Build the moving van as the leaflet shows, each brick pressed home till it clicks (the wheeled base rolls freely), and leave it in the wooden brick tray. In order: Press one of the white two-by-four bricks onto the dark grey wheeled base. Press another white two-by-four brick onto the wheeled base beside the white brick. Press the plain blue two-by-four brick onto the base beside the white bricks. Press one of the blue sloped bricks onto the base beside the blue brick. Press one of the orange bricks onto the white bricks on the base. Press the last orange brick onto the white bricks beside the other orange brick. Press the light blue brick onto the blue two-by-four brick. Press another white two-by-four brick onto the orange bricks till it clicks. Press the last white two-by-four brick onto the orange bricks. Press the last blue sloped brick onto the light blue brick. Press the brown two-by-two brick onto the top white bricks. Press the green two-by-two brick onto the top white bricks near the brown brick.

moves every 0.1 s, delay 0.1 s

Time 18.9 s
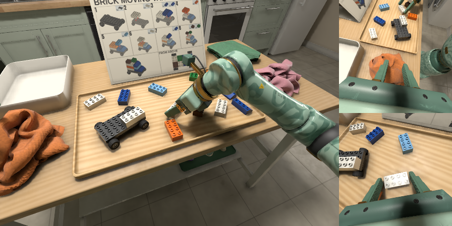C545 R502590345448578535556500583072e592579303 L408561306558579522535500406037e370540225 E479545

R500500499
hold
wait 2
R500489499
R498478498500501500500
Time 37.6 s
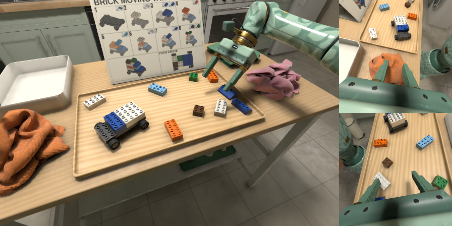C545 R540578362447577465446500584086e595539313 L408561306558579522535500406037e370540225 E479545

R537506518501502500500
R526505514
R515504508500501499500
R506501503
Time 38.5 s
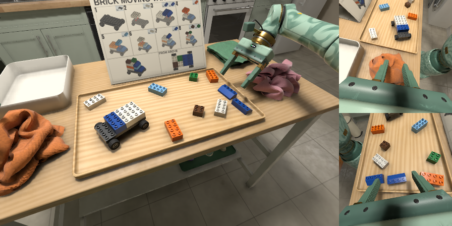C545 R552581368446578467448500585086e593539314 L408561306558579522535500406037e370540225 E479545

R493520493500503500500
R495524494
R499519498
R500514500
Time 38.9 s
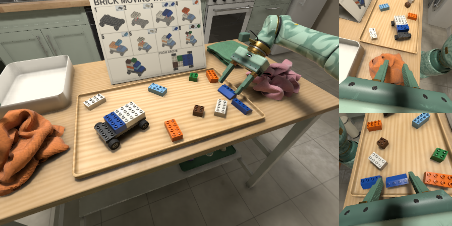C545 R550589366446578468450500587070e596543313 L408561306558579522535500406037e370540225 E479545

R500509500
R500504499
hold
hold
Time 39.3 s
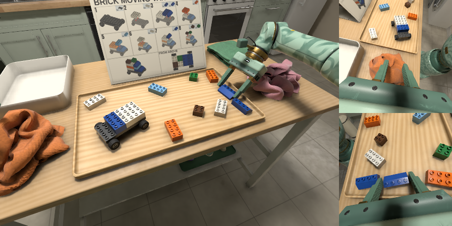C545 R550592366446578468450500587070e596544313 L408561306558579522535500406037e370540225 E479545

R500499500500500500478
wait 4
R500500499
hold
hold
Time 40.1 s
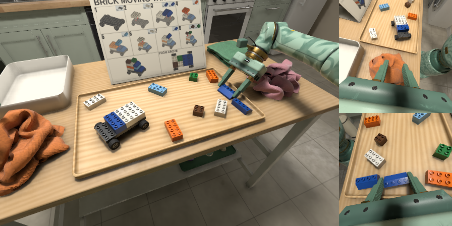C545 R550592366446578468450500587063e596544313 L408561306558579522535500406037e370540225 E479545

R498490498
R494481496
R483474491501499500500
R471475484500497500500
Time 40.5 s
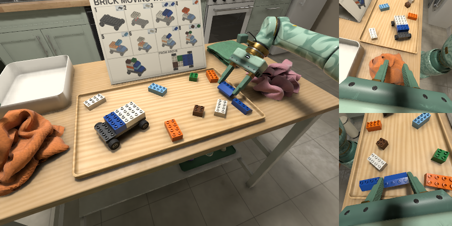C545 R546586365446578468450500586063e597542312 L408561306558579522535500406037e370540225 E479545

R458477478500496500500
R449480474500496500500
R446483472500496501500
R445486471499496501500
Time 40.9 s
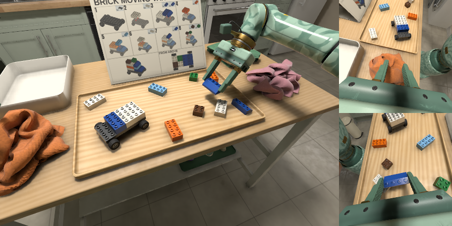C545 R527577355448578466445500583063e596541313 L408561306558579522535500406037e370540225 E479545

R444490471499496500500
R444492471500496500500e478499511
R443494471500496501500
R444495471500496501500
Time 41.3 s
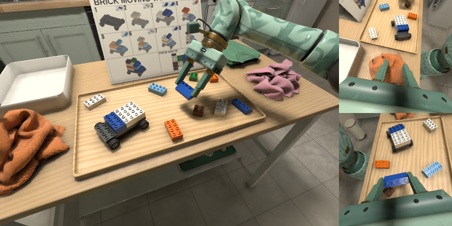C545 R504574343450578462440500580063e587541317 L409561306558579522535500406037e370540225 E479545

R443497471500496501500
R443498471500496501500
R443499472500496500500
R444500472500496500500
